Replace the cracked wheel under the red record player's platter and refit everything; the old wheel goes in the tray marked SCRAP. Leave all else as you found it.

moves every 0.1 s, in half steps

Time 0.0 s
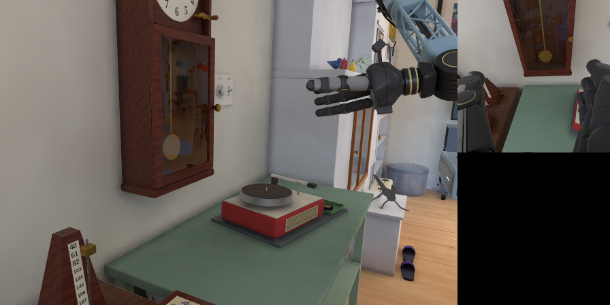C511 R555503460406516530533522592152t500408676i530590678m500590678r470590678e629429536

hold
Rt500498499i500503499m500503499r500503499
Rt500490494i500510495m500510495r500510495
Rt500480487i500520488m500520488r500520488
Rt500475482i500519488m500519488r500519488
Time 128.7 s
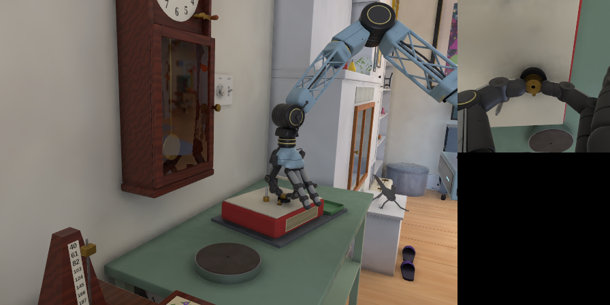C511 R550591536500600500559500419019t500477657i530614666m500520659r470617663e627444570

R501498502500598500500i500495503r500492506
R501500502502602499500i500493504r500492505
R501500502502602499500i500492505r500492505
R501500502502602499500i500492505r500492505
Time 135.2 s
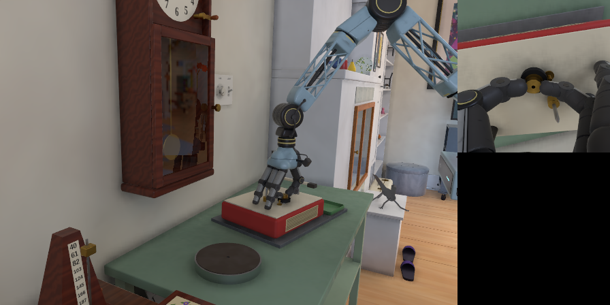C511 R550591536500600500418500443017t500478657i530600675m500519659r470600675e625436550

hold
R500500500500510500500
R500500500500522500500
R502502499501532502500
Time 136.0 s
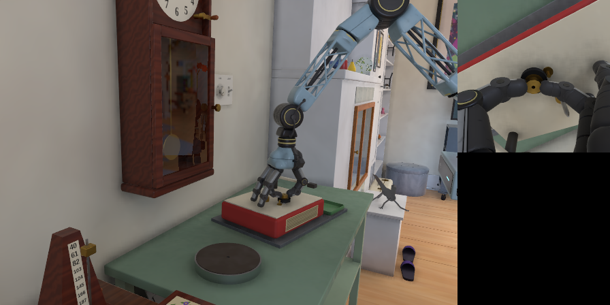C511 R550591536500600500404500472017t500479657i530598675m500519659r470598675e624435544

Rt500499500m500499500
Rm500500499
Rt500499500m500500499
Rt500499500m500501500
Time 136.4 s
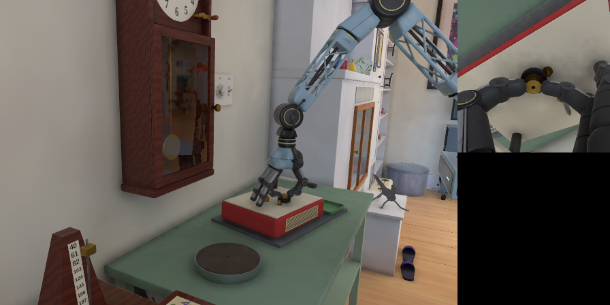C511 R550591536500600500403500475020t500477657i530600675m500520659r470600675e624435543

Rt500497500m500503500
Rt500494501i500508495m500506501r500508495
Rt500493501i500516489m500506500r500516489
Rt500496501i500518488m500504501r500518488
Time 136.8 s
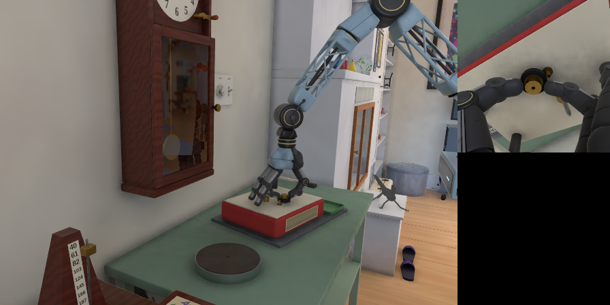C511 R550591536500600500403500475031t500471657i530609669m500526660r470610669e624435543

Ri500515490r500514490
R501498502500486500500i500511492r500510492
R500498500500456500500t500501500i500506495r500506494
R500500500500426500500i500504496r500505496
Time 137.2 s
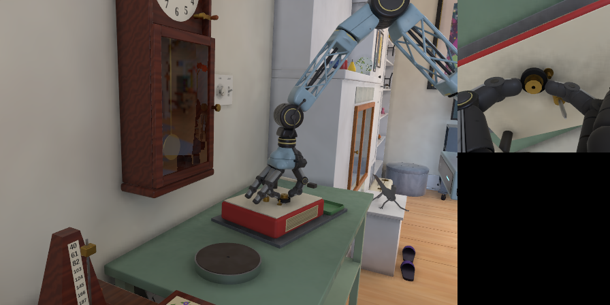C511 R550591536500600500410500456033t500471658i530623659m500527660r470622659e624435545

R500500500500406500500
R500500500500398500500
R500500500498394501500i500504496
R500500500497394499500
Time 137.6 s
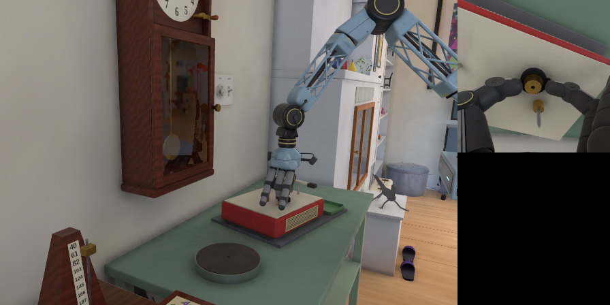C511 R550591536500600500464500407032t500471658i530621660m500527660r470625657e625438555

R500500500497396499500i500505496
R500500500498398501500i500505496
R500500500498398501500i500503497
R500500500500400500500m500499500e505522545
